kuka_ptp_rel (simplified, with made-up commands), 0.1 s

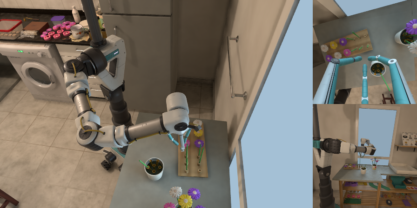R joints 80 31 -64 79 -101 104 -34, 599 -96 247, 4 9 -100, -20 -98 -9, 22, tips 0 -18 200, 15 9 200, -15 9 200. Torso joints 447. Base. Camera 907 -568 1127, -47 50 -73, 76 65 -5

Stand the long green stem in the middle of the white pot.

PTP_REL {A1 1.07, A2 -3.63, A3 -1.44, A4 -5.17, A5 -0.43, A6 -0.29, A7 -1.25}
GRIP(22.4)
